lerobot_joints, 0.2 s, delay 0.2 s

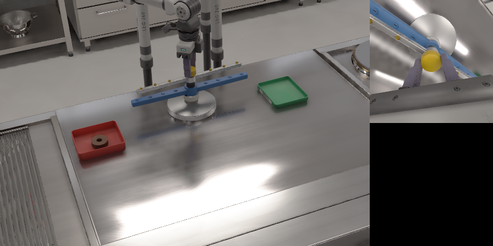R joints 61 112 -83 106 -67 91 163, 704 -35 150, 0 0 -100, -89 45 0, 39. Torso joints 638. Camera 2325 -223 1152, -80 8 -60, 13 99 -4
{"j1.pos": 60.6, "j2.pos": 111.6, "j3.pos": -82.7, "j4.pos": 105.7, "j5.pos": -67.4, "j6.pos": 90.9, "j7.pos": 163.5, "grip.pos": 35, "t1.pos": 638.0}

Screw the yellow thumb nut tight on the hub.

{"j1.pos": 60.2, "j2.pos": 111.7, "j3.pos": -83.2, "j4.pos": 105.5, "j5.pos": -67.4, "j6.pos": 91.2, "j7.pos": 163.6, "grip.pos": 46, "t1.pos": 637.8}
